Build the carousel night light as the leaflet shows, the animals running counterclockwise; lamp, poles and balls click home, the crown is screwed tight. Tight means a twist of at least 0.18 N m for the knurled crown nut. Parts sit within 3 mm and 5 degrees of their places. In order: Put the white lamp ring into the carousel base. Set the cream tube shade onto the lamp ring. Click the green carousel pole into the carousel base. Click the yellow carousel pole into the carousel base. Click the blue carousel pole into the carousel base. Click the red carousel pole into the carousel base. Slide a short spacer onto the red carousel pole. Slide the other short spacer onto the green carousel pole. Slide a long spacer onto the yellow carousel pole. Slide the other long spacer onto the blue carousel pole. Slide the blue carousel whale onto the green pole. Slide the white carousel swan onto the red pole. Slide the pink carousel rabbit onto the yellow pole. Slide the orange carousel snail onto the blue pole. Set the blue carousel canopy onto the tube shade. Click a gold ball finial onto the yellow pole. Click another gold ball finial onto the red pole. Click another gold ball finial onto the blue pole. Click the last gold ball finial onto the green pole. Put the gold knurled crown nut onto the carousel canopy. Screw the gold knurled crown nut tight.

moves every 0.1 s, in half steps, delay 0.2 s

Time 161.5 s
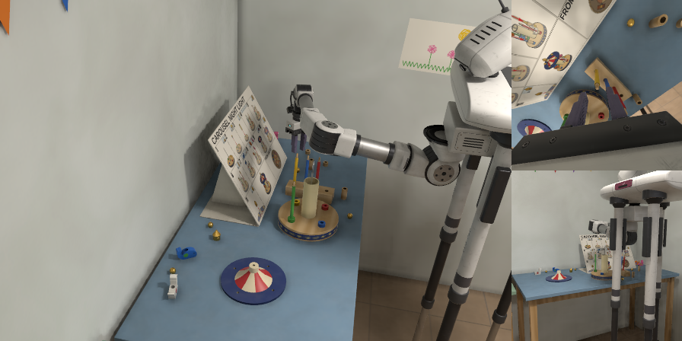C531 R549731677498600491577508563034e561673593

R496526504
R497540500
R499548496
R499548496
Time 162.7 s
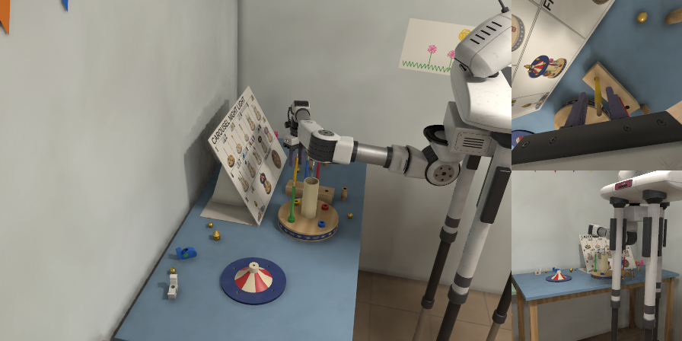C531 R548747677498600491577508563034e560680593

hold
hold
hold
hold
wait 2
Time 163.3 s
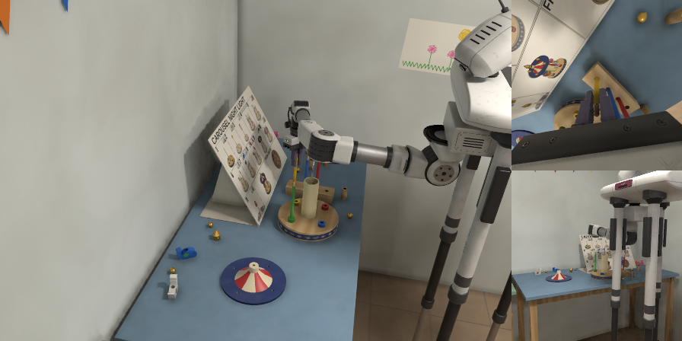C531 R548747677498600491577508563011e560680593

hold
R500498500
R500490500
R501480501
R503464503
R503452503
R503444497
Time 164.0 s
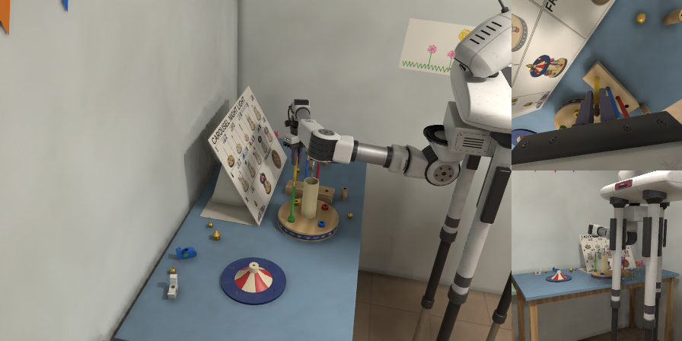C531 R548745677498600491577507563011e560679593

R501442486501498501500
R503452462503496500500
R508468437504494499500
R507484415506490497500e499500404
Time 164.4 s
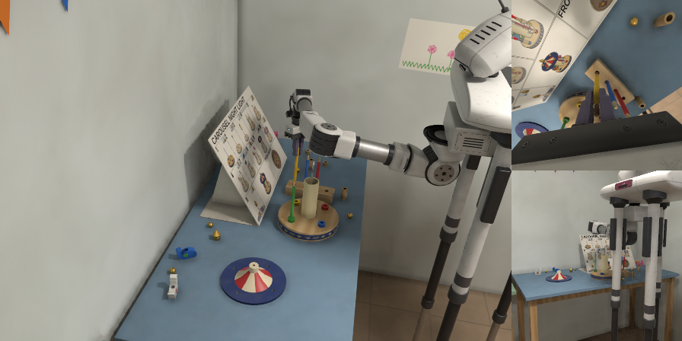C531 R548734676497600491577508563011e561673592

R507496403507490496500
R507502403507490496500
R508504410506490497500
R507504427503492497500
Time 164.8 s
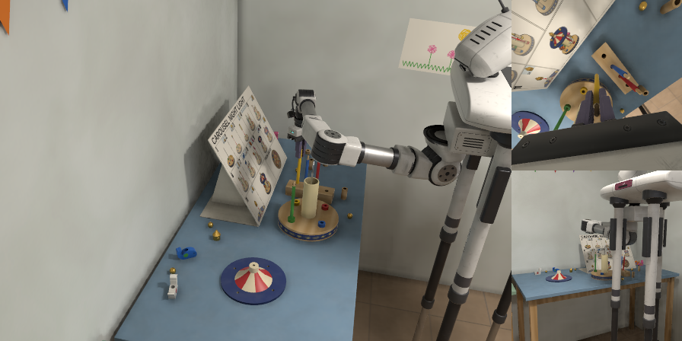C531 R550729659498600496573504568011e561672572

R504502448503494497500
R502502469
R501502486
hold
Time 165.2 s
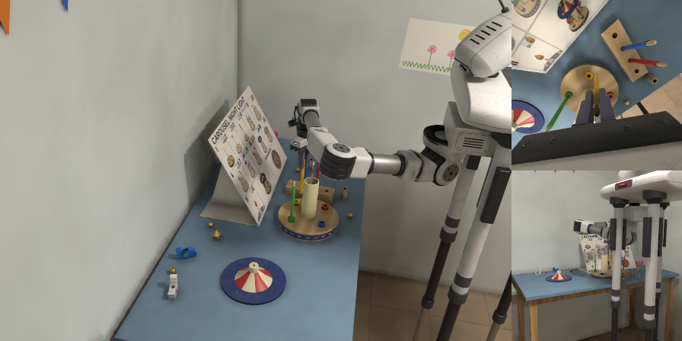C531 R551730643500600500569500572011e565673555

R500500500
hold
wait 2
R497502497
R493504495
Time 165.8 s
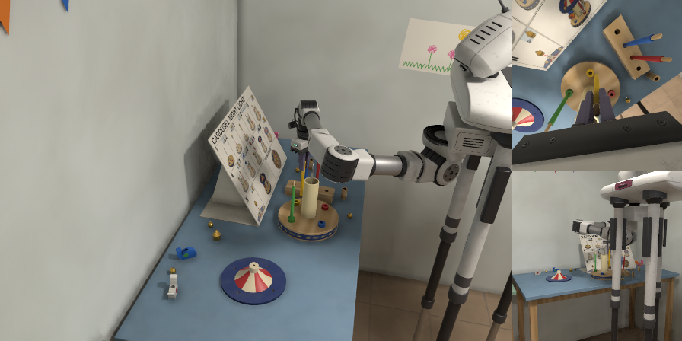C531 R551730641500600500569500573011e565673553

R486510494
R481514490
R482516489501500501500
R486514491
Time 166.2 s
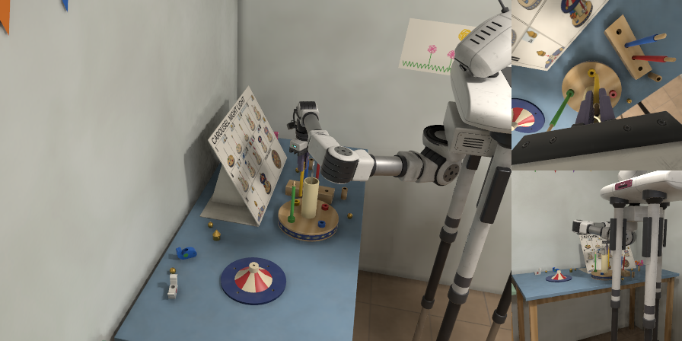C531 R550731641500600500569500573011e565674552

R493512495
R497512500
R500512500
R500510500
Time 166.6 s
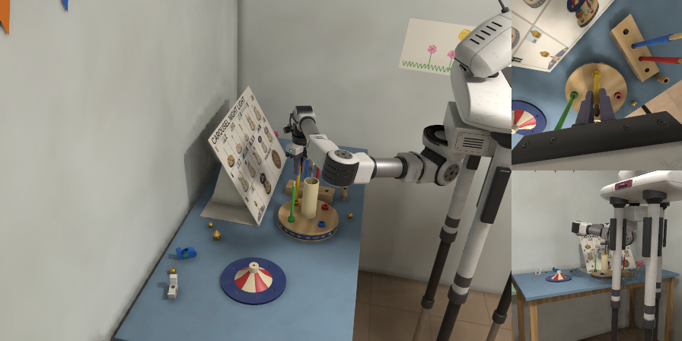C531 R547734639500600500569500573011e566675551

R500510500
R500514500
R500514500
R500510500
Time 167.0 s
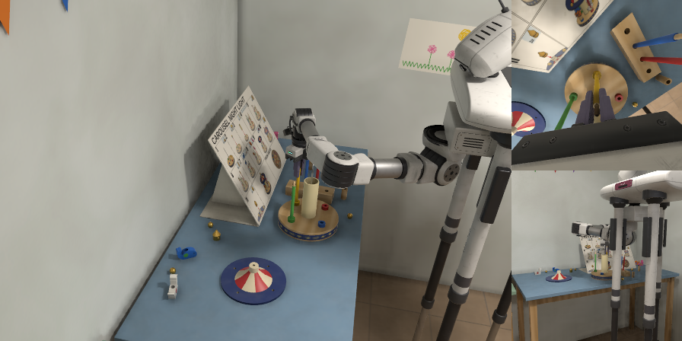C531 R547736639500600500569500573011e565676551

R500506500
R500504500
hold
hold
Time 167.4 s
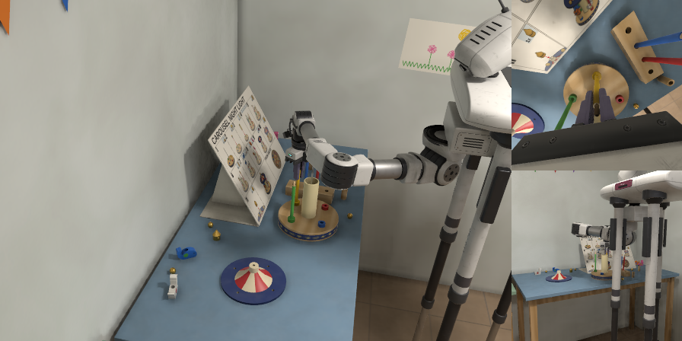C531 R547739639500600500569500573011e565678551

R500508500
R500514500
R500520500
R499522501
R499516499
R499510499
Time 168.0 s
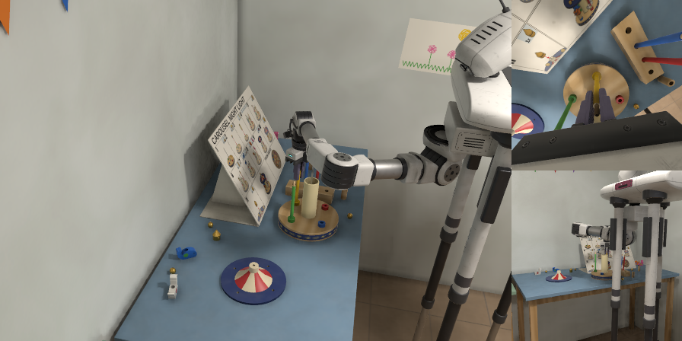C531 R547739639499600500569500573011e565678551

R499502499
R500496500
R500494500
hold
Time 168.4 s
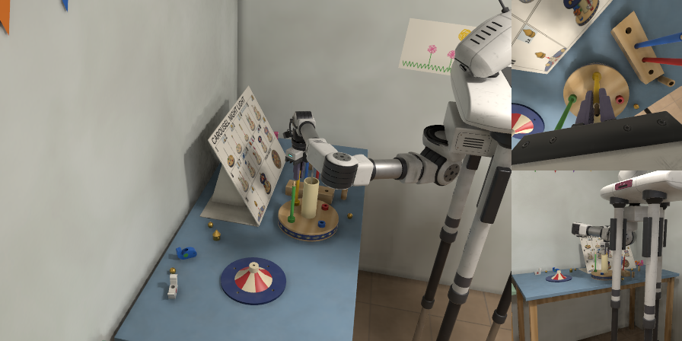C531 R547739639499600500569500572011e565678551

hold
R499498499
R499500499500498500513
hold
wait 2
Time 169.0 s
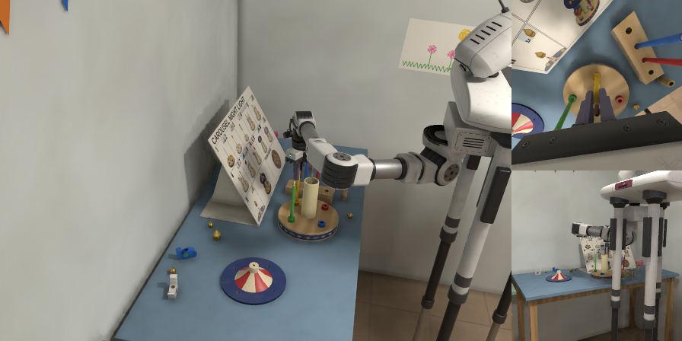C531 R547739639499600500568500573011e565677551

hold
hold
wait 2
R503496500
R503484500
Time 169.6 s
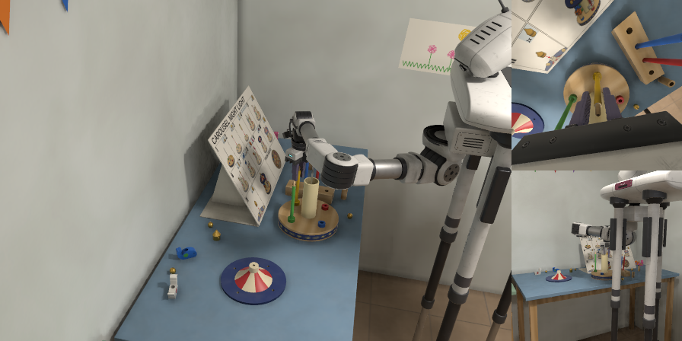C531 R547739639499600500568500573024e565677551

R500472500
R499458499
R500448500
R501442504
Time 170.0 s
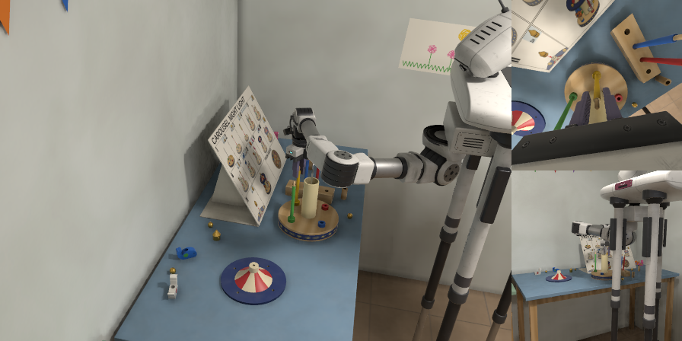C531 R547735639499600500568500573024e565676551

R504442510499500499510
R509454522497498500500
R514472536496496501500
R521496556496494501500e484494557
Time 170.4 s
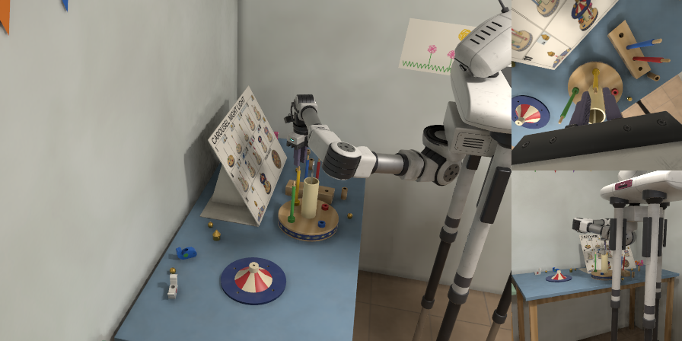C531 R547723640500600500568500573024e566670552

R526514571496492501500e480502574
R530526581494492503500e481504587
R531532582494492503500
R531532577494492503500
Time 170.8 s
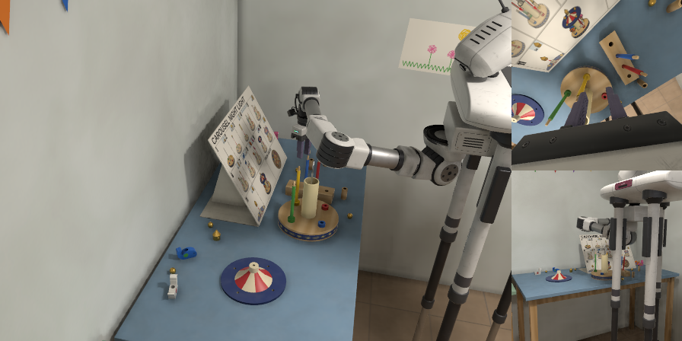C531 R552722653499600496564504576034e563667564

R526528568494492503500
R520522555496494501500
R515516540
R510510523500498500500
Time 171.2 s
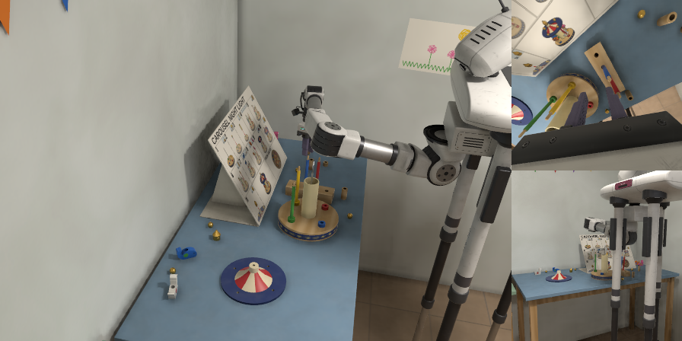C531 R558729669497600491560509580034e561668582

R504504510
R501502504
hold
R500500500
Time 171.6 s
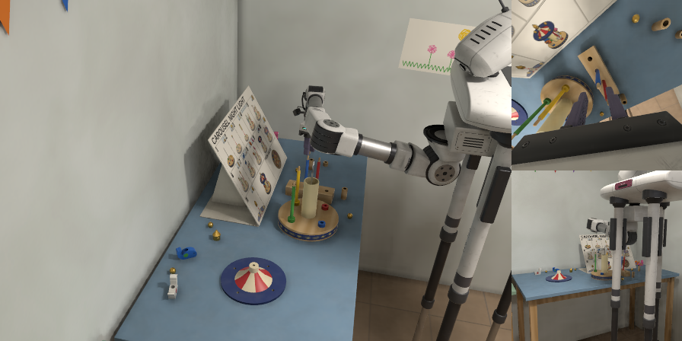C531 R560731673497600491558509581034e561669589

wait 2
R500504500
R499510501
R497522503
R496532501501500501500
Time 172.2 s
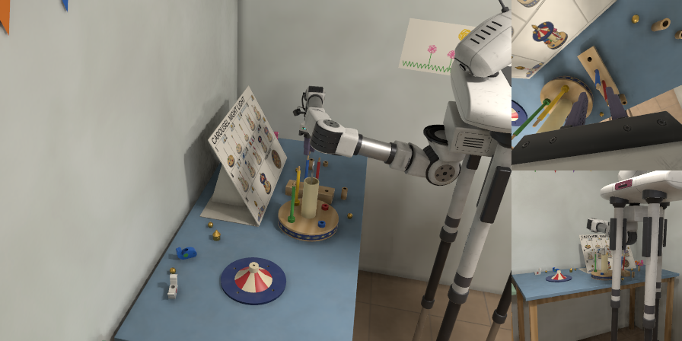C531 R560731673497600491559509581034e561670589

R497544500
R497550497
R497546497
R497538497
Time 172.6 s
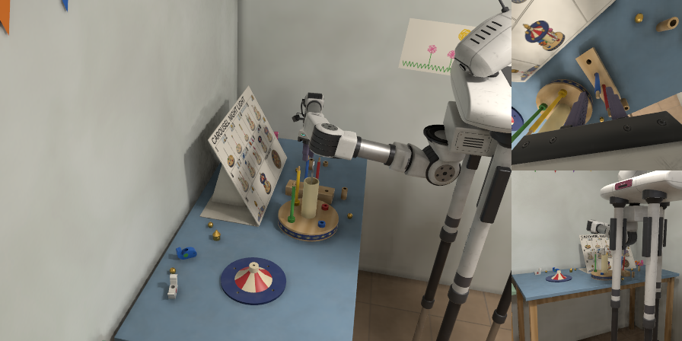C531 R559738674497600491558509581034e560673589

R499526499
R500518497
R500510497
R500504500
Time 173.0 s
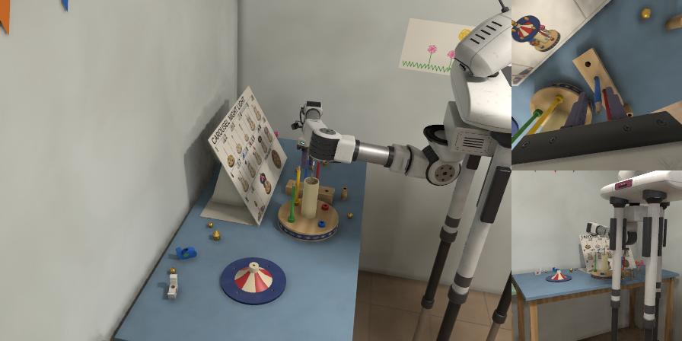C531 R558746673497600491559509581034e560677589

hold
R500500500500500500466
R500500500
hold
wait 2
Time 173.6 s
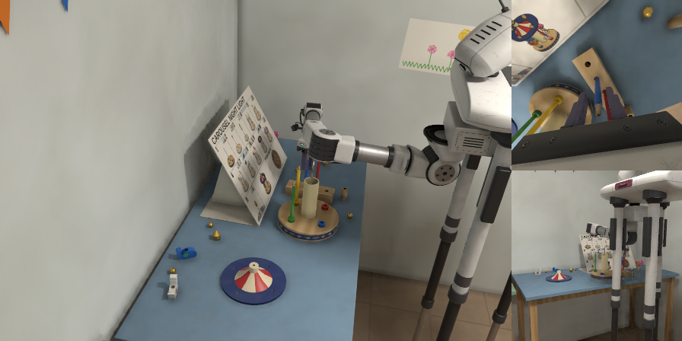C531 R559747673497600491559509581034e560677589

hold
hold
hold
hold
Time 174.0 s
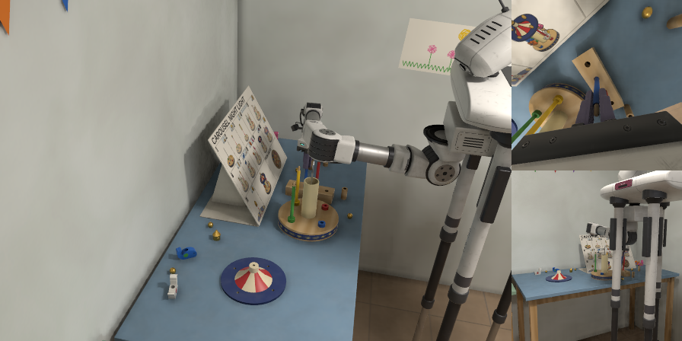C531 R559747673497600491559509581011e560677589

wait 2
R500496500
R500490500
R501482501
R500470503
R501454504
R503438503
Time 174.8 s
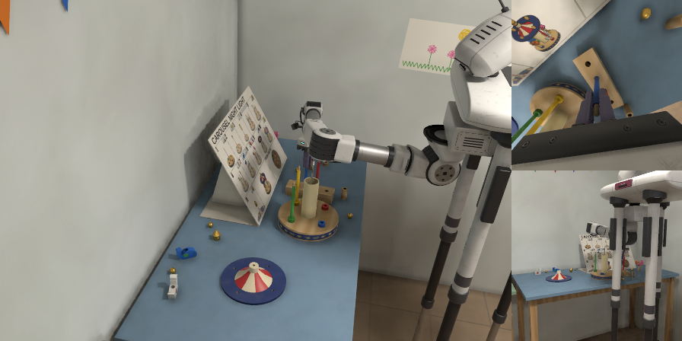C531 R559745673497600491559509581011e560676589

R503426500
R502420493
R505418488
R507410478500498500500
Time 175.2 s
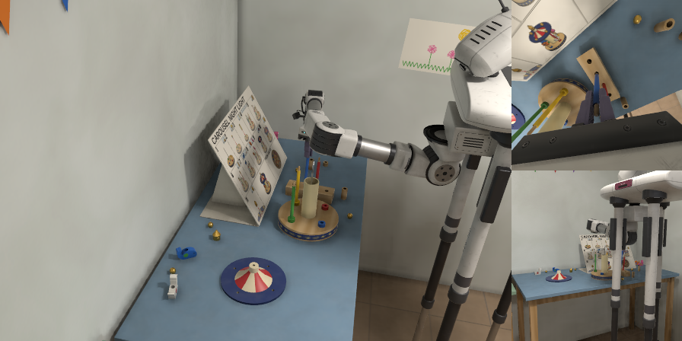C531 R559733674497600492559509581011e561670589

R507406469
R506408459501498499500e511464461
R507418451501496499500
R510440437501496499500
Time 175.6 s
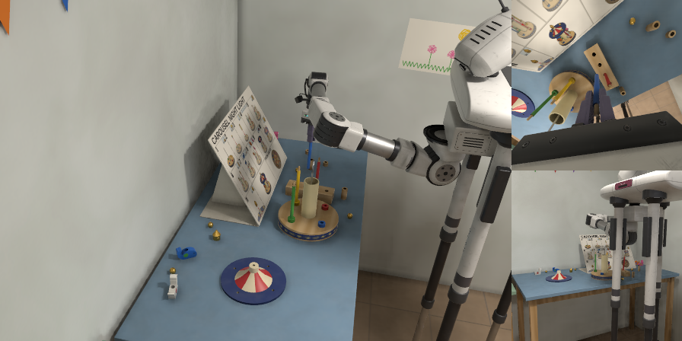C531 R560714669496600492558509581011e563660584

R514460423501496499500
R515478412503496497500
R515490406503494497500
R518498400503494497500
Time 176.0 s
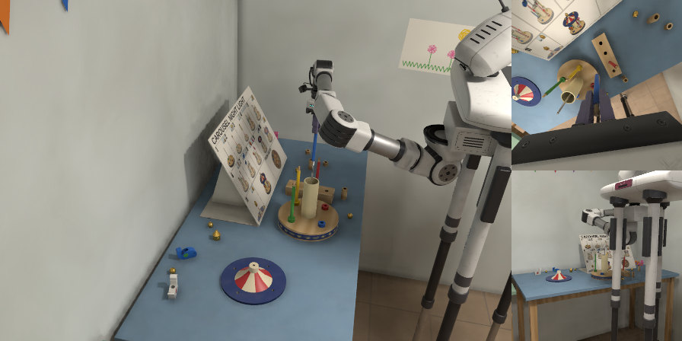C531 R562701658497600493556507583011e566655571

R518502395503494497500
R518508395503494497500e537528394
R517516402503494497500
R514532417501496499500
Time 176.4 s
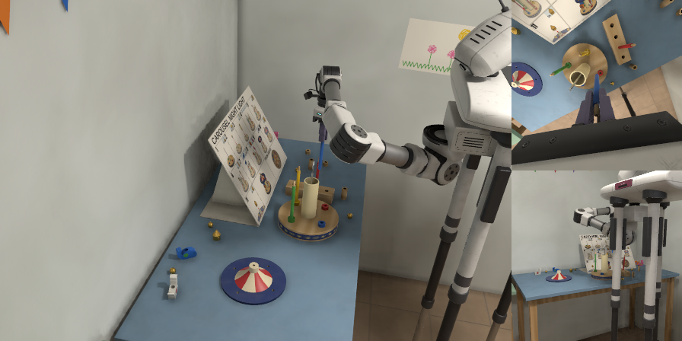C531 R566699635498600497552504585011e572656548

R512548433501496499500
R510570448
R507584456501498499500
R506588465
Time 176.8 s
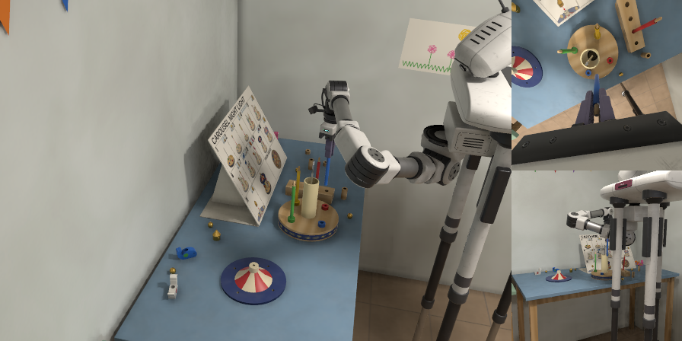C531 R570705617499600499549501587011e580664530

R504582472501498499500
R503566479
R502546485
R503526492e506518489
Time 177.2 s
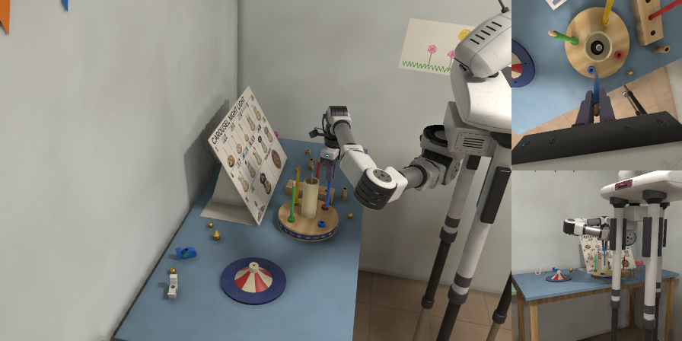C531 R571723609500600500548500588011e585674521

R502512496e502514496
hold
hold
hold
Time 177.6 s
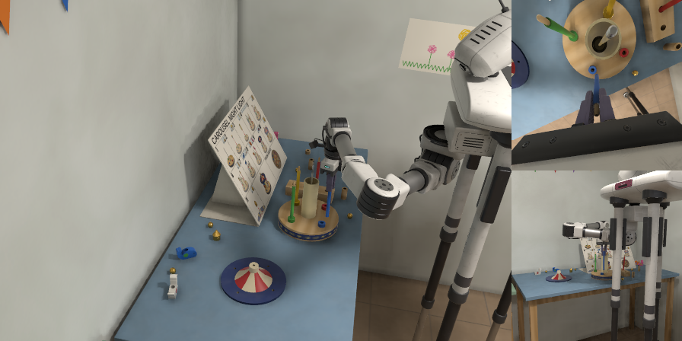C531 R572730606500600500548500588011e586679518

hold
R500500500501500501500
hold
hold
R497502500
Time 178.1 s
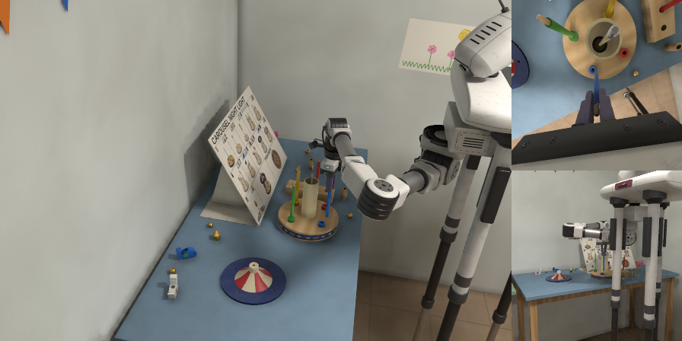C531 R572730606500600500548500588011e586679518

R494504500
R487512498
R482518498500498503500
R485518498
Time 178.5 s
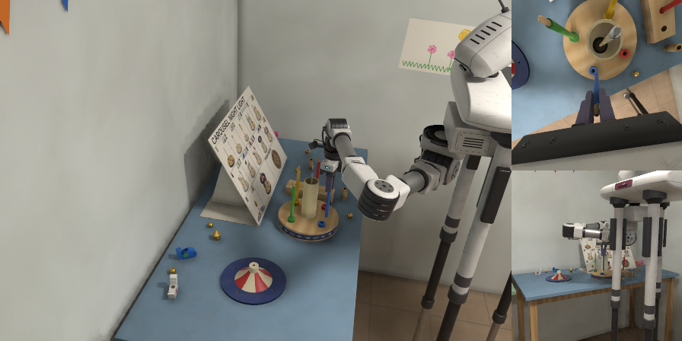C531 R571730606500600500548500588011e586680518

R490516498
R494514500
R497512500
R500510500
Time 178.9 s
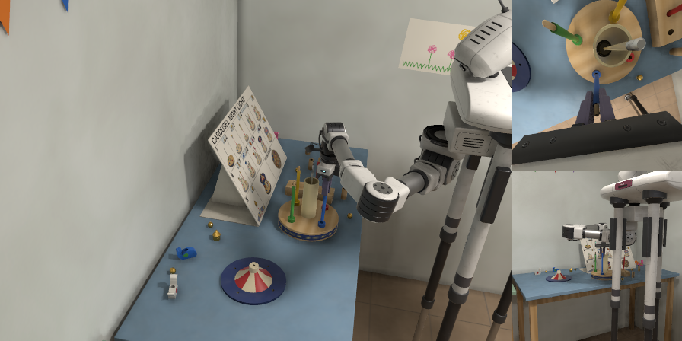C531 R568734606499600500547500588011e586681518

R500510500
R500510500
R500516500
R500520500
